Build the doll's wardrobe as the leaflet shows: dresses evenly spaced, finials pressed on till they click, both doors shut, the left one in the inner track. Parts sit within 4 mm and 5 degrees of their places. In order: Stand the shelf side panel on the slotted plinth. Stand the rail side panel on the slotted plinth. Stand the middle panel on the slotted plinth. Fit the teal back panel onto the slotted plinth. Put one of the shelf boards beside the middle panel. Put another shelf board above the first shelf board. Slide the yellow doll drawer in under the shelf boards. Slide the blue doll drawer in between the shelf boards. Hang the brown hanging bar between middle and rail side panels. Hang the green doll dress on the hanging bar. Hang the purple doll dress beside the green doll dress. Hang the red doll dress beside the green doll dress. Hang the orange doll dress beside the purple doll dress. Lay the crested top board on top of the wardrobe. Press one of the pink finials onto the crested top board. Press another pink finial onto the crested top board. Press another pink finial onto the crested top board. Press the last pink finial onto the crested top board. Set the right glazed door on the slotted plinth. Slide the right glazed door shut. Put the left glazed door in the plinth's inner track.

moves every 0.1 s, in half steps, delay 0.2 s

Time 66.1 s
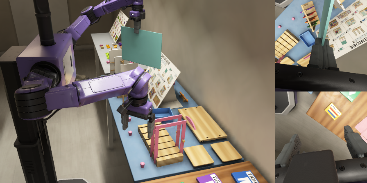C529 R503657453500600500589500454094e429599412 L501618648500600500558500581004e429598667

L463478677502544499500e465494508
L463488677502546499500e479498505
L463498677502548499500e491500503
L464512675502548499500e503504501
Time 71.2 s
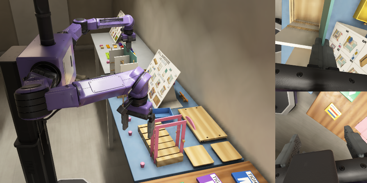C529 R503657453500600500589500454094e429599412 L487675712500600500594500534004e411618674

L499534498
L498522501
hold
hold
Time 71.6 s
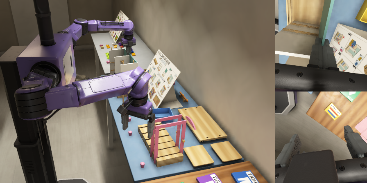C529 R503657453500600500589500454094e429599412 L487683711500600500594500534004e412618674

hold
L499500498500500500510
hold
hold
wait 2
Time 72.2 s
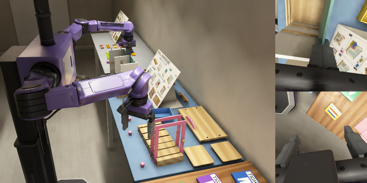C529 R503657453500600500589500454094e429599412 L487685711500600500594500534004e412618674

hold
hold
hold
L500480500
L499460498
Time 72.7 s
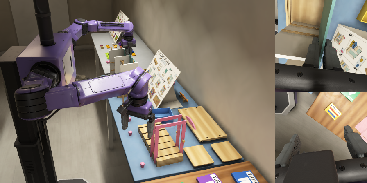C529 R503657453500600500589500454094e429599412 L487685711500600500594500534014e412618674

L503440484500496500500
L507428464500490500500
L513426426500478500500
L520428390498468501500
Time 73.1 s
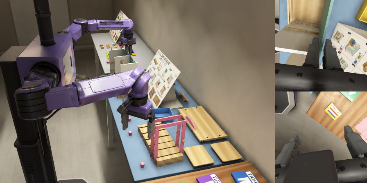C529 R503657453500600500589500454094e429599412 L487679710500600500594500535014e411618674

L522438360498460501500
L524446340499456503500
L521454330499454503500
L516462323498454501500
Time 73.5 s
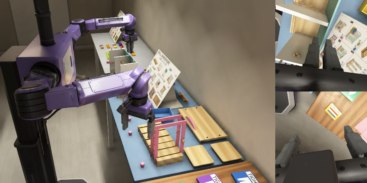C529 R503657453500600500589500454094e429599412 L490668694501600500587499550014e409619675

L511466321498452501500
L505470321498450501500
L502470324498448501500
L501474333498450501500e543462490
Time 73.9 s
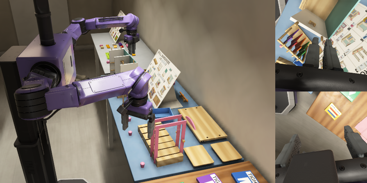C529 R503657453500600500589500454094e429599412 L494662668501600500572499570014e410617675

L500478361498458501500
L500486394496468501500
L499492435496480501500
hold
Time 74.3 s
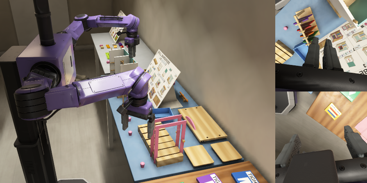C529 R503657452500600500589500454094e429599412 L494658643501600501552499585014e415611673

hold
L499500496
hold
L499500498500500500500
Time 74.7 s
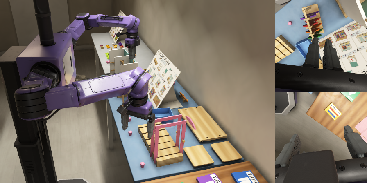C529 R503657453500600500589500454094e429599412 L494657637500600500546500589014e418609672

hold
L500500500 B500500501
B501500510
B502500526
R501500502 B504500544
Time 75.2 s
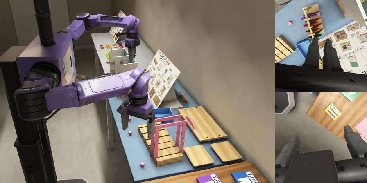C529 R503657453500600500589500454094e429599412 L494657637500600499546500589014e418609673

R502500506 L499502504 B505500558
L498502507 B505500565
R502498506 B505500566
B505500561
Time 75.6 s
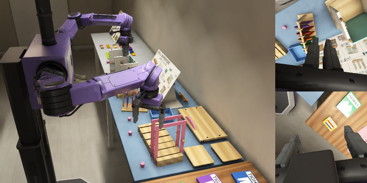C529 R515657469500600500594500467094e445599418 L482657651500600500534500594014e405609675

B504500551
B502500535
R501502496 L503498497 B500500516
hold
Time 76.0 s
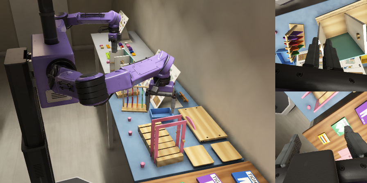C529 R527657492500600500599500483094e468599430 L464657665500600499518501598014e382609676

R497500492 L503498495
hold
hold
hold
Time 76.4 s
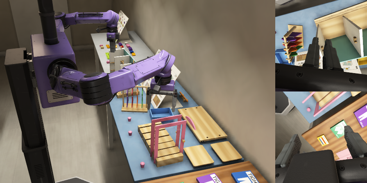C529 R528657493500600500599500484094e470599432 L463657666500600500517500599014e379609676

hold
R499502503501502502500
R496504506506512504500
R491510516511524509500
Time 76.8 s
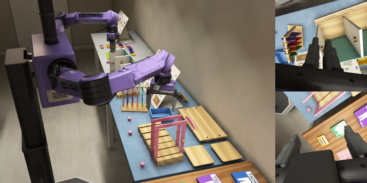C529 R528657493500600500599500484094e470599432 L463657666500600499516501599014e379609676

R484516527518542515500
R479520539522560522500
R474522549527578531500
R473522558530596540500
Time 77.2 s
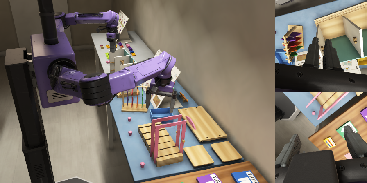C529 R526659496495600506595507471094e470599432 L463657666500600500516500599014e379609676

R476520565532614550500
R483516569531630561500
R495510573529644575500
R510506573529654585500
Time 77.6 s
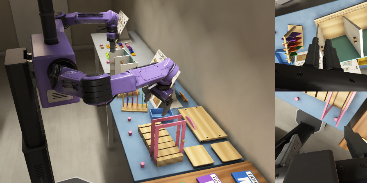C529 R522662504482594528565532431094e471599432 L463657666500600500516500599014e379609676

R527500567527664599500
R546500556524670610500e502506499
R567500543526672622500e502506499
R586504524527672630500e504510499
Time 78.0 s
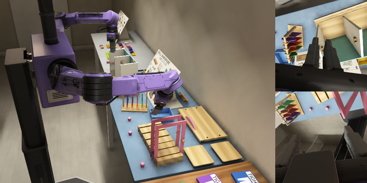C529 R523663516478578558476553419094e472599433 L463657666500600500516500599014e379609676

R602510503529672636500e502504499
R614518481531668637500e502504499
R617528459535662636500e503502501
R616538438540656630500e500502500 L500500500
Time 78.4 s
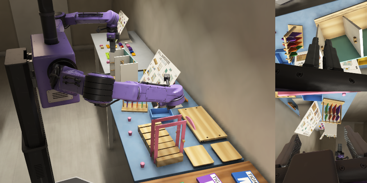C529 R536664520496559581402512487094e472599433 L463657666500600500516500599014e379609676

R610546419543648623500
R600550407544640612500
R586554399542630600500e500500500
R572552400540616588500
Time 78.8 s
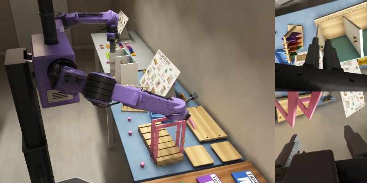C529 R554669511528551582439444556094e473599434 L463657666500600499516500599014e379609676

R557550405538602574500
R543544414532588559500
R531536428525570544500
R520526447519552532500
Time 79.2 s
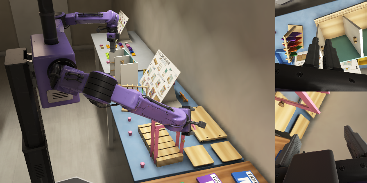C529 R565677496550554568511418557094e473599434 L463657666500600500516500599014e379609676

R512516466513532519500
hold
R502504493501508504500
hold
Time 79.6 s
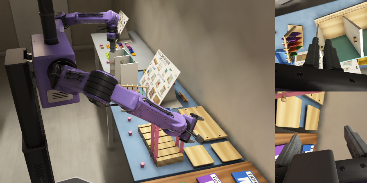C529 R568681488558557559539418541094e474599435 L463657666500600500516500599014e379609676

hold
hold
R500520500500500500460
R500544500500500500460
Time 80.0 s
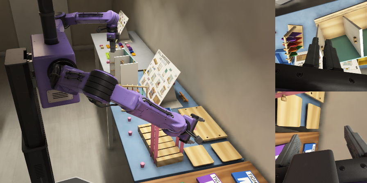C529 R569682488559557557541418540094e474599435 L463657666500600500516500599014e379609676

R500588500500500500460e525562500
R502622499500500500460e537578509
R499652498500500500466e553590524
R499664498e556598534
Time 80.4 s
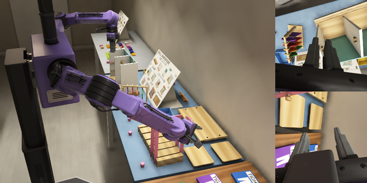C529 R569689488558557557541418540041e475603434 L463657666500600500516500599014e379609676

R499668496
R497666499 L500500500
R497642499
R496610501
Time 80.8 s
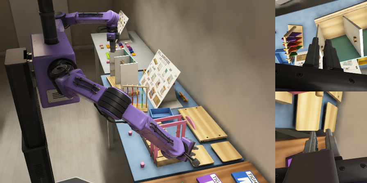C529 R569714488558558557541418541020e483617439 L463657666500600500516500599014e379609676

R496568501
hold
hold
R501504502 L498500501
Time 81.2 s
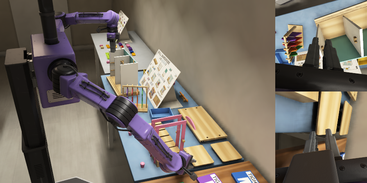C529 R569731487558558557541418541020e489630446 L463657666500600500516500599014e379609676

hold
hold
R506506506
R512510511
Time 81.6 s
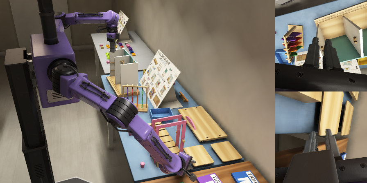C529 R568732488558558557541418541020e489631447 L463657666500600500516500599014e379609676

R518516517
R519520519
R519520519
R518518517
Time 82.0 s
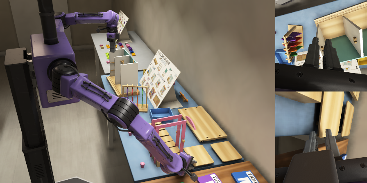C529 R570733489558558557541418541020e490633449 L463657666500600500516500599014e379609676

R513514513
R507506508502500499496
R503498503503500497500
R503488501506500494500
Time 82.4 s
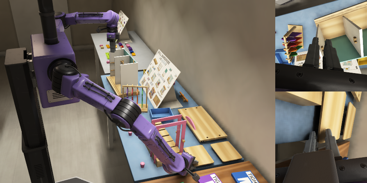C529 R573736492558558557541418541020e492636454 L463657666500600500516500599014e379609676

R503480501511500490500
R503474501513500487500
R500474500513502487500
R502476499511500488500
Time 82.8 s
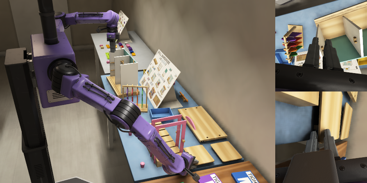C529 R573734492560553560538415537016e492637453 L463657666500600499516500599014e379609676

R500484500508500491500
R502490499
hold
R500498500502500499496
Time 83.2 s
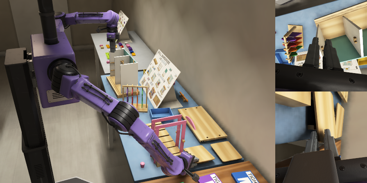C529 R574731492563546562533411532016e490638451 L463657666500600500516500599014e379609676

hold
R500500500500500500497
hold
R500500500500500500497
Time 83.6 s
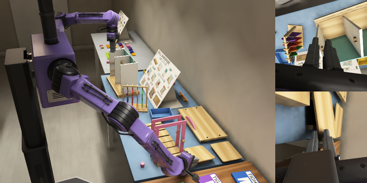C529 R574731492563545563533411532009e490638451 L463657666500600500516500599014e379609676

hold
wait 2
R500502500500500500497
R499502503e490506491
Re484512484
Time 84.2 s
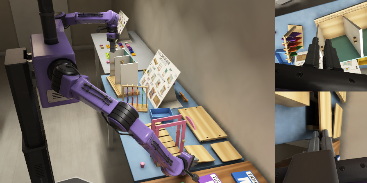C529 R574731492564545563532411531008e490638451 L463657666500600500516500599014e379609676

R498502501498500501500e477520476
Re473522475
Re473522477
Re474524479
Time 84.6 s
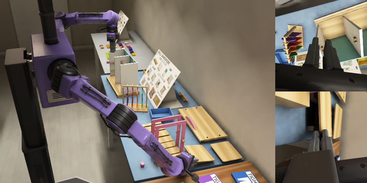C529 R574731493564545563532411531008e488640449 L463657666500600499516500599014e379609676

Re473524482
R502500499e473526484
R502496499500500500500e476524485
R502486499506500494500
